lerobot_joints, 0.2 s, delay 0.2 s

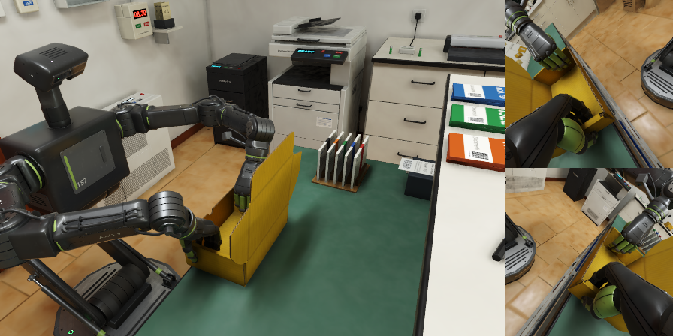R joints 100 30 -95 67 124 -76 -59, 547 -118 841, 1 -10 -100, -6 99 -10, 4, tips 16 40 123, 20 59 125, 4 59 124, -13 57 121, -27 57 109. L joints 95 26 -85 62 111 -83 -55, 566 125 834, 1 20 -98, 1 98 20, 19, tips 16 -34 123, 22 -67 125, 4 -69 125, -12 -67 121, -27 -65 109. Torso joints 221. Base. Camera 966 -601 1460, -40 76 -52, 90 44 -5
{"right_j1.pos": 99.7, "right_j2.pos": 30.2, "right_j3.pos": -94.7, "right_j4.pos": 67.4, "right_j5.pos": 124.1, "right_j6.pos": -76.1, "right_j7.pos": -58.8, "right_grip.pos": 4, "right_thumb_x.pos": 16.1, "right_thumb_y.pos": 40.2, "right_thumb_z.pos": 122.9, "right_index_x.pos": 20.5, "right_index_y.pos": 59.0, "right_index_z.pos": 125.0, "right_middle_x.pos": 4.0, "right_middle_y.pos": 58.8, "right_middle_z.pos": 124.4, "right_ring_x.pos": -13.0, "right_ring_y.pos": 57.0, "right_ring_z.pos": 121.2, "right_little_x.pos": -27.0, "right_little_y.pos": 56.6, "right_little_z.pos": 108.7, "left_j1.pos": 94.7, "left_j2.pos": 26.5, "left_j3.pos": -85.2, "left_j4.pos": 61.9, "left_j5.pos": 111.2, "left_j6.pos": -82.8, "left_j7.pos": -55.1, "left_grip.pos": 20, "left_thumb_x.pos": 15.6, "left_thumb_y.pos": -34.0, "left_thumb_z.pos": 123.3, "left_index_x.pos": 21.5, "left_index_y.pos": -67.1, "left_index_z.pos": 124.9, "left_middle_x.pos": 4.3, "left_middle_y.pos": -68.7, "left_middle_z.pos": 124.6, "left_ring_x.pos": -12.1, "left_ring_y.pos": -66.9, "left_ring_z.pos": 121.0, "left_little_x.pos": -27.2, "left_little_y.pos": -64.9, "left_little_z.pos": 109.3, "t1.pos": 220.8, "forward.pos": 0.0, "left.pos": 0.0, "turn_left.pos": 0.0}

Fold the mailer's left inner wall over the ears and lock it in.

{"right_j1.pos": 99.3, "right_j2.pos": 30.2, "right_j3.pos": -95.0, "right_j4.pos": 67.2, "right_j5.pos": 123.8, "right_j6.pos": -76.2, "right_j7.pos": -59.1, "right_grip.pos": 0, "right_thumb_x.pos": 16.3, "right_thumb_y.pos": 66.8, "right_thumb_z.pos": 109.8, "right_index_x.pos": 19.5, "right_index_y.pos": 41.1, "right_index_z.pos": 117.0, "right_middle_x.pos": 4.0, "right_middle_y.pos": 53.9, "right_middle_z.pos": 122.4, "right_ring_x.pos": -12.1, "right_ring_y.pos": 53.5, "right_ring_z.pos": 120.2, "right_little_x.pos": -27.1, "right_little_y.pos": 56.6, "right_little_z.pos": 108.7, "left_j1.pos": 94.3, "left_j2.pos": 26.5, "left_j3.pos": -85.8, "left_j4.pos": 61.6, "left_j5.pos": 110.7, "left_j6.pos": -82.9, "left_j7.pos": -55.3, "left_grip.pos": 1, "left_thumb_x.pos": 19.0, "left_thumb_y.pos": -61.9, "left_thumb_z.pos": 110.3, "left_index_x.pos": 20.4, "left_index_y.pos": -49.9, "left_index_z.pos": 119.3, "left_middle_x.pos": 4.6, "left_middle_y.pos": -59.1, "left_middle_z.pos": 121.9, "left_ring_x.pos": -12.0, "left_ring_y.pos": -65.4, "left_ring_z.pos": 120.7, "left_little_x.pos": -27.9, "left_little_y.pos": -65.4, "left_little_z.pos": 109.1, "t1.pos": 220.5, "forward.pos": 0.0, "left.pos": 0.0, "turn_left.pos": 0.0}
